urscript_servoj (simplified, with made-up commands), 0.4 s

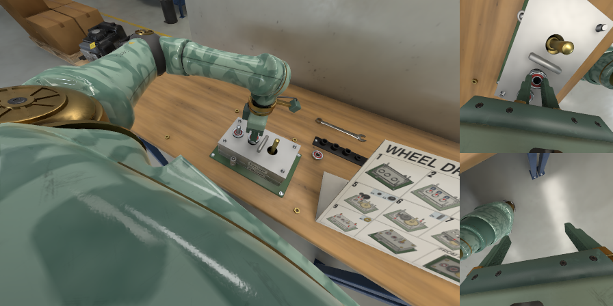R joints 170 38 108 132 29 10 -110, 119 -527 129, 0 -1 -100, 1 -100 1, 110. L joints 79 46 -83 120 113 -111 43, 393 176 126, 1 0 -100, -92 -39 -1, 20. Torso joints 369. Base. Head 40 60. Camera 105 42 539, 38 32 -87, 64 -77 0
right: servoj([2.9613, 0.6571, 1.8805, 2.3073, 0.5142, 0.1716, -1.9276])
right: rq_move(0)
left: servoj([1.3783, 0.7997, -1.4547, 2.1008, 1.9710, -1.9377, 0.7441])
left: rq_move(209)
set_torso([0.369])
set_base([0.000, 0.000, 0.0000])
set_head([0.6987, 1.0496])

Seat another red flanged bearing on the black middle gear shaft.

right: servoj([2.9577, 0.6505, 1.8851, 2.3104, 0.5156, 0.1734, -1.9248])
left: servoj([1.3342, 0.8088, -1.4551, 2.0820, 1.9210, -1.9125, 0.7045])
set_base([0.000, 0.000, -0.0002])
